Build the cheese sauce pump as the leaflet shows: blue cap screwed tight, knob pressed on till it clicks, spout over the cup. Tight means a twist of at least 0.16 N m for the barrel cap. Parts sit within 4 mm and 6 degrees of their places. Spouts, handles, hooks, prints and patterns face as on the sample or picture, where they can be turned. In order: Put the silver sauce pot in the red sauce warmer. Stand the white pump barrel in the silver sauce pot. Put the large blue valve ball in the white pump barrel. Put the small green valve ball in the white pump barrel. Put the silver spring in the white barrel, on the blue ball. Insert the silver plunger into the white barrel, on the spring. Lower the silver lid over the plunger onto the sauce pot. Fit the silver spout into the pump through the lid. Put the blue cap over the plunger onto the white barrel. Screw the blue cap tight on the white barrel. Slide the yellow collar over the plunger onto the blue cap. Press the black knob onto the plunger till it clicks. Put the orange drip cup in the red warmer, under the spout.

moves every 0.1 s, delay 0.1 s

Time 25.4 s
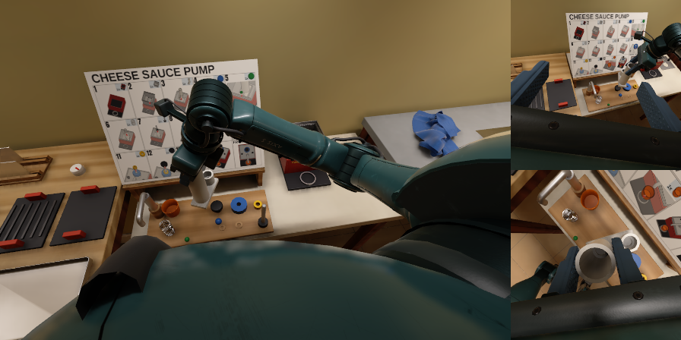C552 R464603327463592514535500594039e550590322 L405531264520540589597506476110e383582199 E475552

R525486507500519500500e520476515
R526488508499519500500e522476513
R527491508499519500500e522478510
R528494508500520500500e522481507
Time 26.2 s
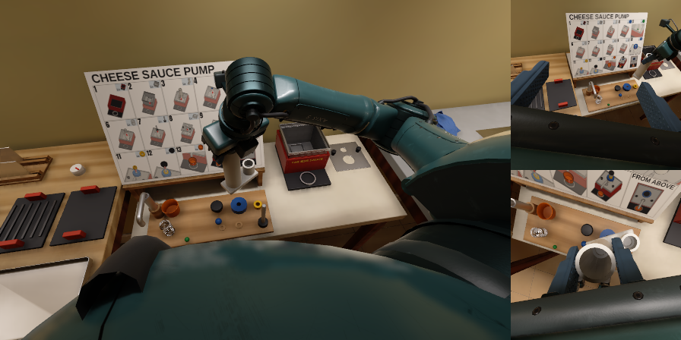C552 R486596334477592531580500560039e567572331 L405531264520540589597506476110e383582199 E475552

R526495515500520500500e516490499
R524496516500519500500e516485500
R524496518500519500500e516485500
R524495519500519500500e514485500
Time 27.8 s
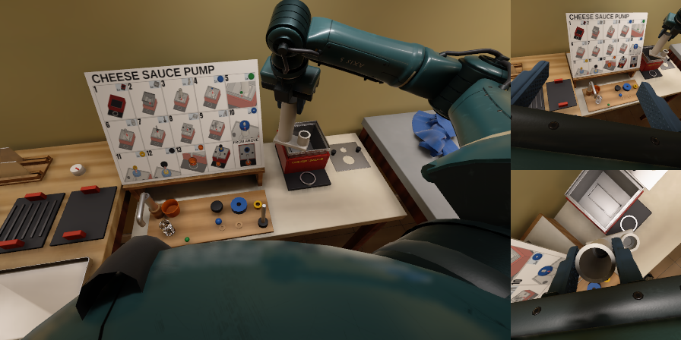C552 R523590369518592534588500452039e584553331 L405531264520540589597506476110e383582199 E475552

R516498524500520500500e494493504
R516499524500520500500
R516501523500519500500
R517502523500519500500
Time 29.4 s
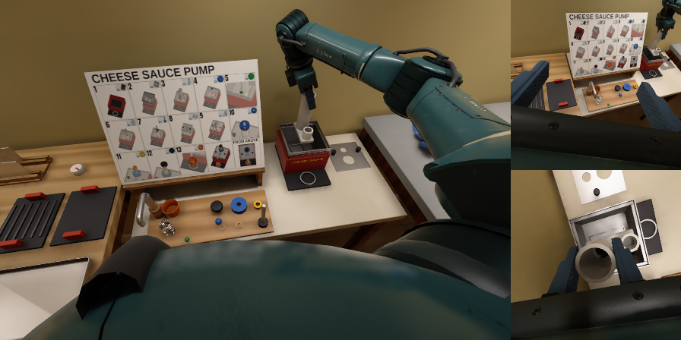C552 R542606396539592503509500400039e569556336 L405531264520540589597506476110e383582199 E475552

R500499500
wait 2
R502508501500501500500
R505517501501501500500
R504528501
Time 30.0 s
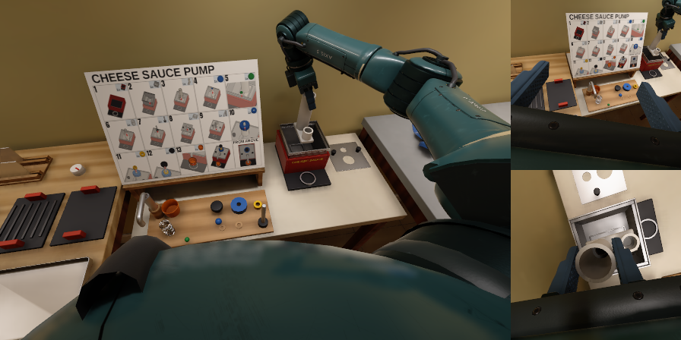C552 R542607396539592503509500400039e569556336 L405531264520540589597506476110e383582199 E475552

R502534501
R500537500
R499535500
R500531500
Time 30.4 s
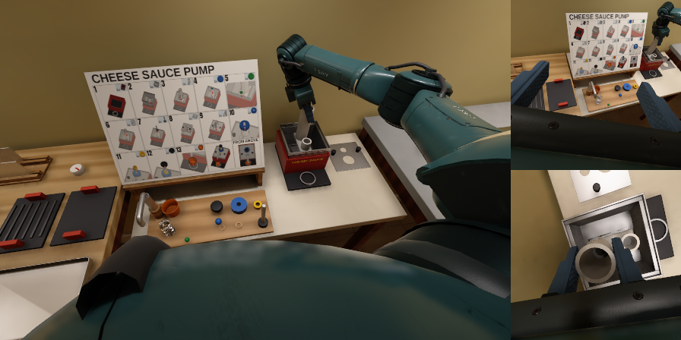C552 R543621396539592504508501400039e567561335 L405531264520540589597506476110e383582199 E475552

R500523500
R500513500
hold
hold
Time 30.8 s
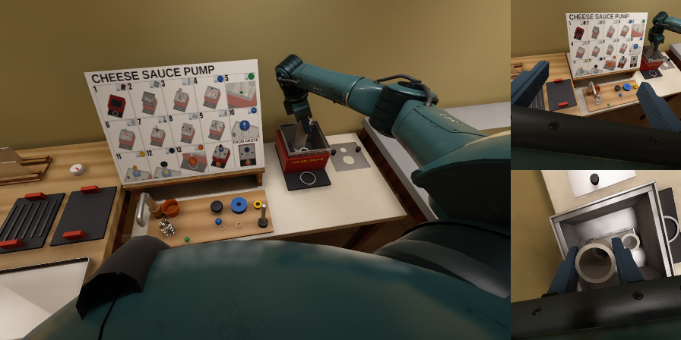C552 R543631396539592504508501400039e565565334 L405531264520540589597506476110e383582199 E475552

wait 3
R500501499
R499503499500500499500
R499504499
R498503500500500499500
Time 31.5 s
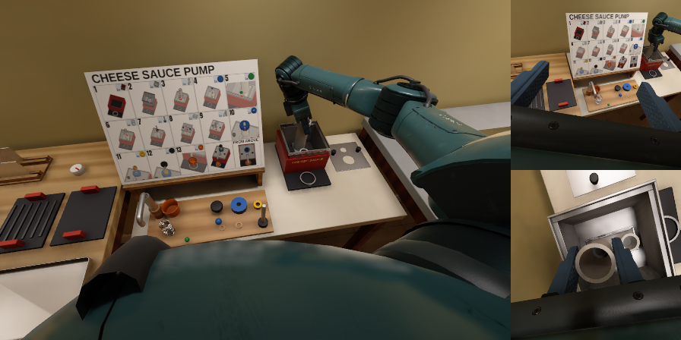C552 R543632396539592504508501400039e564566334 L405531264520540589597506476110e383582199 E475552

R499502500500500499500
R500501500
R501502500
R501503500
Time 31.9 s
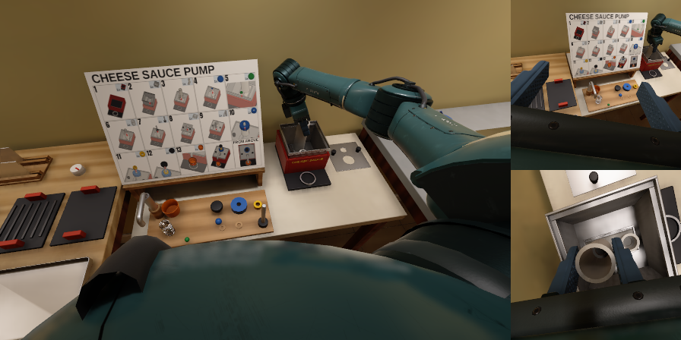C552 R543633396540592504509501400039e563566334 L405531264520540589597506476110e383582199 E475552

R500504500
R499504500
hold
R500499499
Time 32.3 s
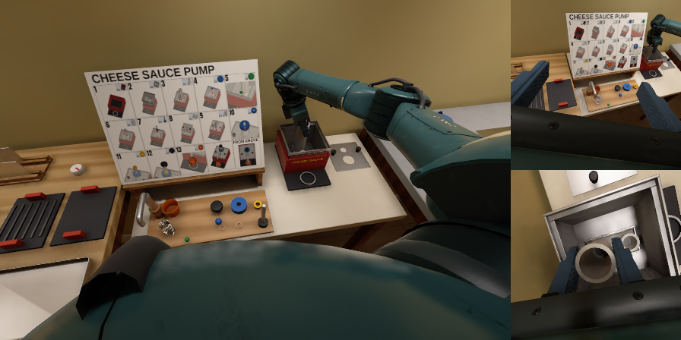C552 R543634396540591504508500400039e563567334 L405531264520540589597506476110e383582199 E475552

hold
hold
R500500500
hold
hold
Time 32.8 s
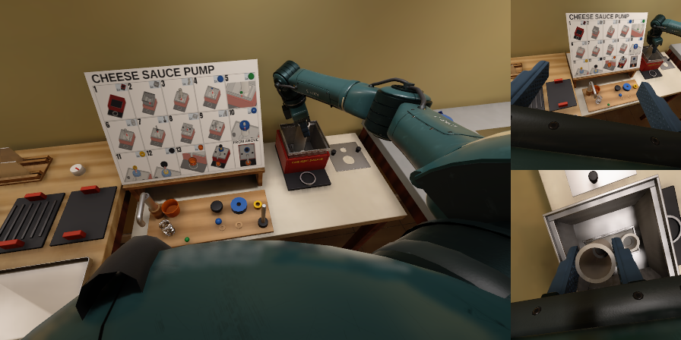C552 R543634396540591504509501400039e563567334 L405531264520540589597506476110e383582199 E475552

R500499500500500500514
R500497500
R500490500
R500483500500499500500
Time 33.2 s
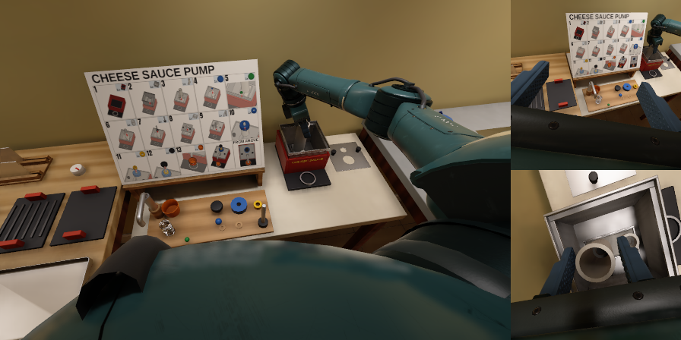C552 R543633396540591504509501400053e563566334 L405531264520540589597506476110e383582199 E475552

R500474500500497500500
R498469498500494500500
R494467491500489500500
R490471482500484500500
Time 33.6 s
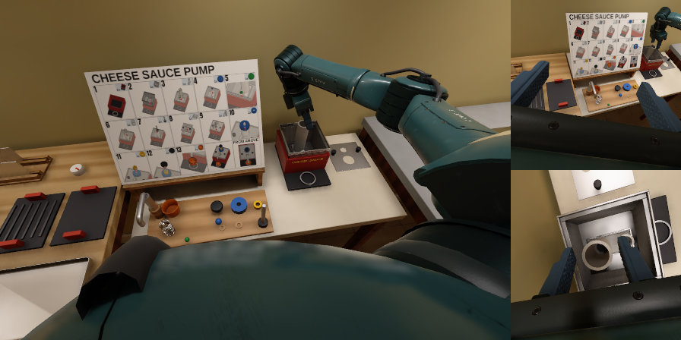C552 R542622396540591507515501401053e567563334 L405531264520540589597506476110e383582199 E475552

R487481474501481499500
R484490469501481499500
R483499466500481499500
R482504465500481500500
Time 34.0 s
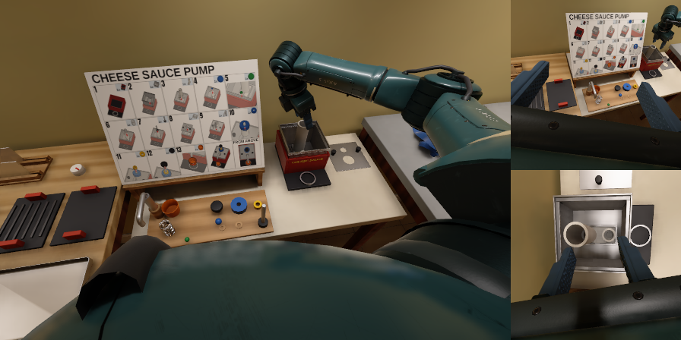C552 R536615384537591518540502409053e577560332 L405531264520540589597506476110e383582199 E475552

R481508466500481500500
R481509466500481499500
R481510466500481499500
R481512467500481500500
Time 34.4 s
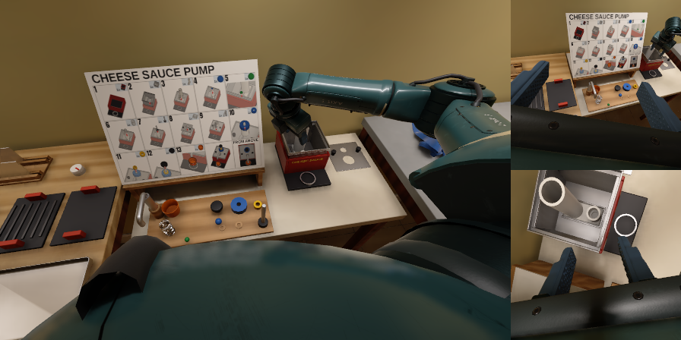C552 R529618370531591528564502423053e582562329 L405531264520540589597506476110e383582199 E475552

R480513468500481500500
R479514469500481499500
R476514470500481499500
R475515471500481500500
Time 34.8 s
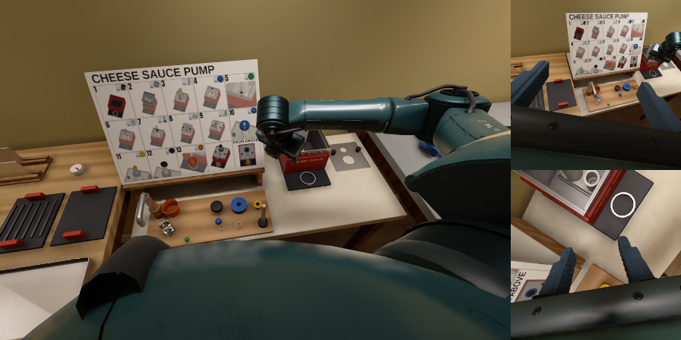C552 R520623356523590536583501444053e582565328 L405531264520540589597506476110e383582199 E475552

R473516472500480500500
R472516474500480500500e484508503
R470516475500481500500
R470516477500481500500
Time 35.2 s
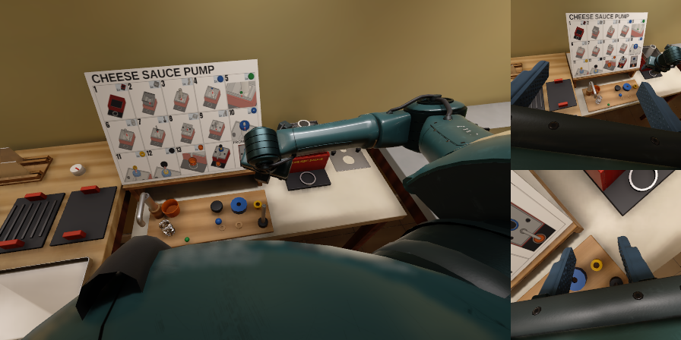C552 R509630345512590541595501470053e578569329 L405531264520540589597506476110e383582199 E475552

R469517477500481499500
R468517479501481499500
R467518481501481500500
R466518482500481500500
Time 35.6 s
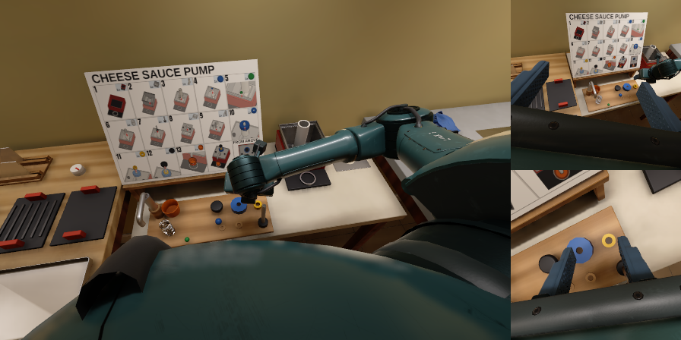C552 R496637335501590544600500497053e569574329 L405531264520540589597506476110e383582199 E475552

R465518483500481500500
R465518484500481500500e475507500
R467517485500482500500e476505500
R469515488500483500500
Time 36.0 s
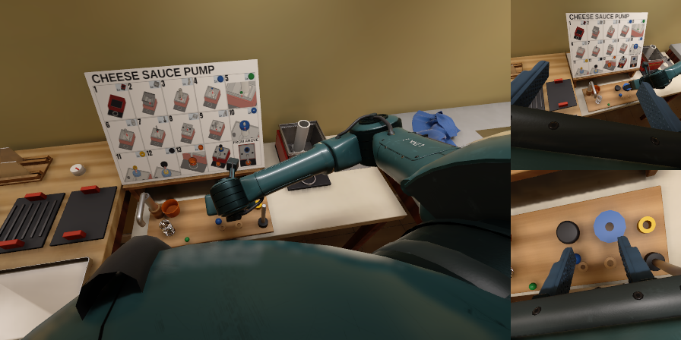C552 R481644328489590542597500524053e558579329 L405531264520540589597506476110e383582199 E475552

R475512491500487500500
R483509494500491500500
R492505497500495500500
hold
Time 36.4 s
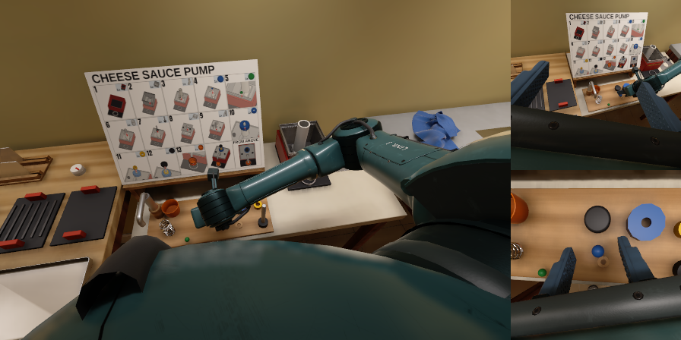C552 R472649325483590540591499541053e550580328 L405531264520540589597506476110e383582199 E475552

R500500500
hold
R500501500500500501483
R500506500
R501513500
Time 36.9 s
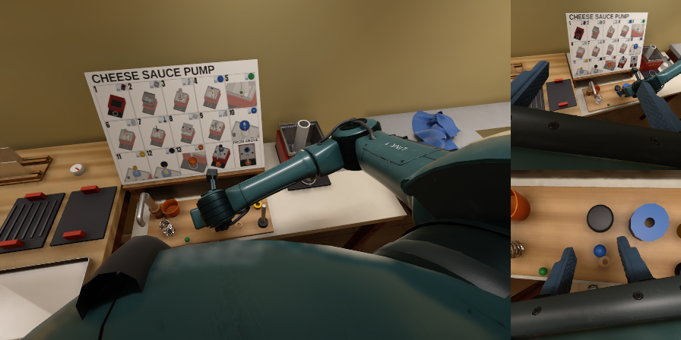C552 R472649325482590540591500542047e550581328 L405531264520540589597506476110e383582199 E475552

R501519500
R501521500
R500519500
R500514500
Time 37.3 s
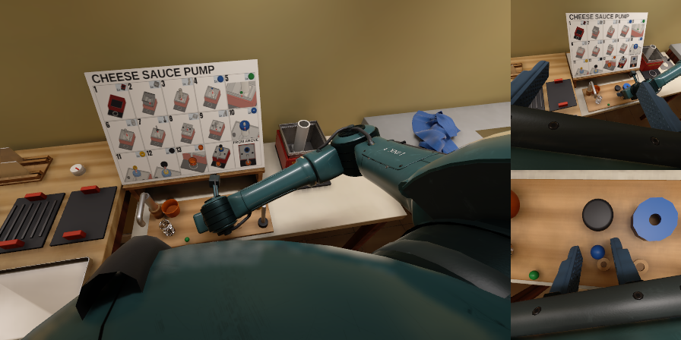C552 R472656324481590540591500542036e550584326 L405531264520540589597506476110e383582199 E475552

R500508500
hold
hold
hold
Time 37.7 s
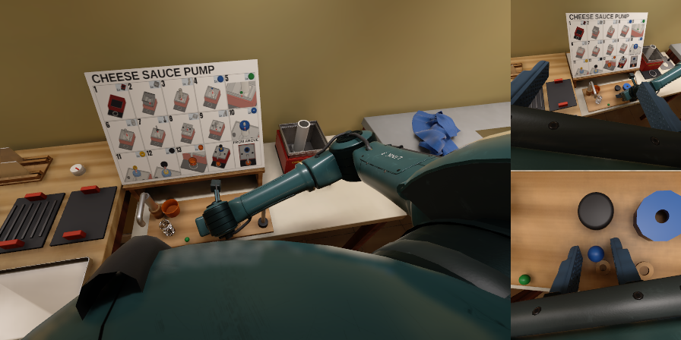C552 R472660324481590540591500542036e550585325 L405531264520540589597506476110e383582199 E475552

R500500500500500499475
hold
hold
hold
hold
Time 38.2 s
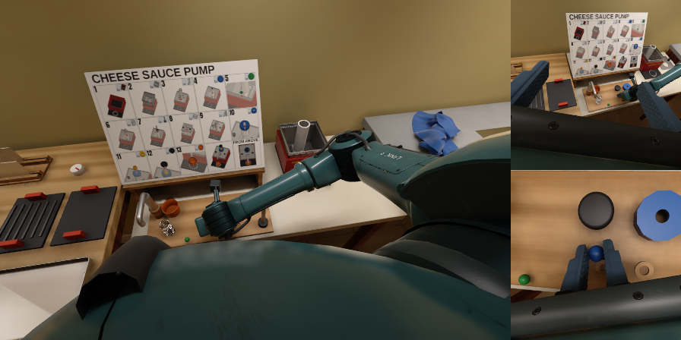C552 R472660324482590540591500542018e549585325 L405531264520540589597506476110e383582199 E475552

hold
R500495501
R501486501500501500490
R508476506500502500500e509486509
R518469513500503500500e520480512
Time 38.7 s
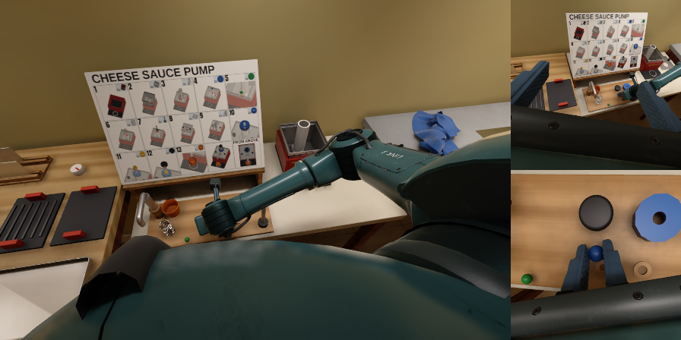C552 R472658325482590540591500541018e550584326 L405531264520540589597506476110e383582199 E475552

R528467521500503500500e531477512
R534470526500503500500e538476509
R538475528500503500500e540475506
R539477530500504500500
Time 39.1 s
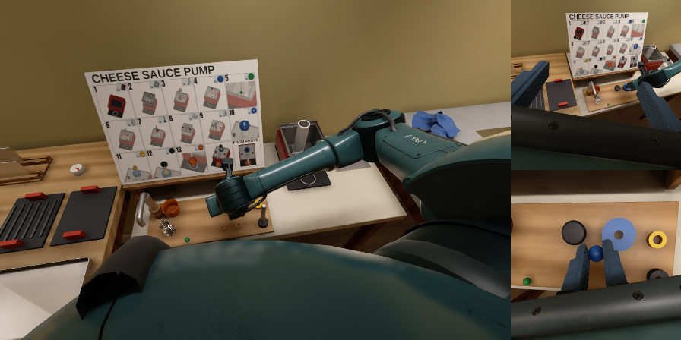C552 R483645332484590541593500537018e561575330 L405532264520540589597506476110e383582199 E475552

R540480530500504500500
R541481531501504499500
R541482531501504499500
R540482532500503500500e536475490
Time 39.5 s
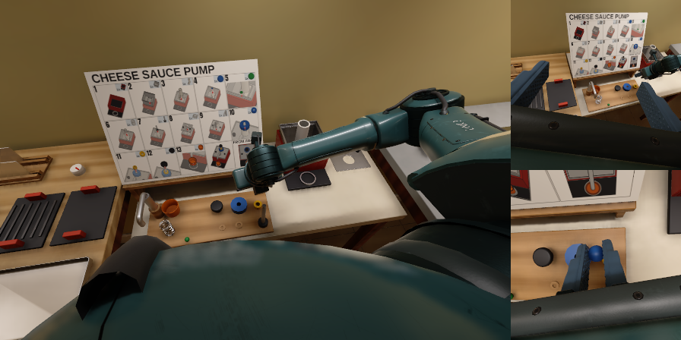C552 R499636345486590542595499532018e579565330 L405531264520540589597506476110e383582199 E475552

R539482533500503500500
R539482535500504500500
R537484535500504500500
R535484538500504500500
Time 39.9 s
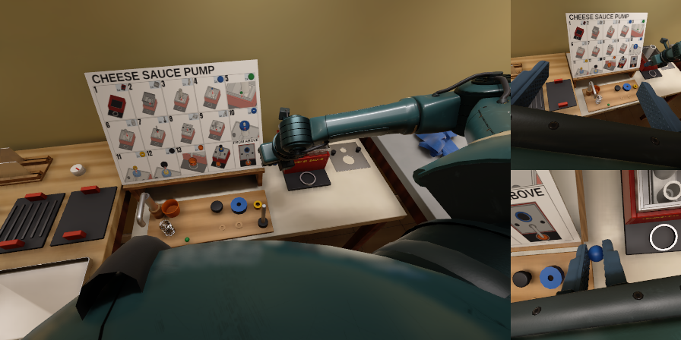C552 R516629359489590542596499527018e593556325 L405532264520540589597506476110e383582199 E475552

R533484540501504499500
R530485542501503499500
R527487544500503500500
R524489546500504500500e497492504
